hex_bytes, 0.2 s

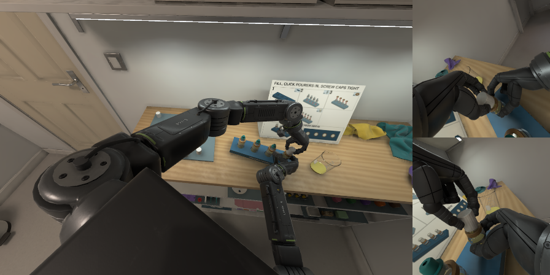R 375 567 325, 26 45 85, 95 0 -30, 29, tips 13 18 104, 20 59 105, 5 59 105, -9 36 47, -18 35 42. L 375 512 328, 0 100 0, -88 0 47, 19, tips 13 -23 104, 21 -55 105, 5 -55 105, -8 -35 48, -18 -34 43. Base. Head 36 52. Camera 1473, 0 79 61, 100 0 0

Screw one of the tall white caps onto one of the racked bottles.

800800800800800800D408008008008008008008008008008008008008008008007FC8007FD800800800F0D8008008008008008008008008008008008007FD7F4803800800800800800
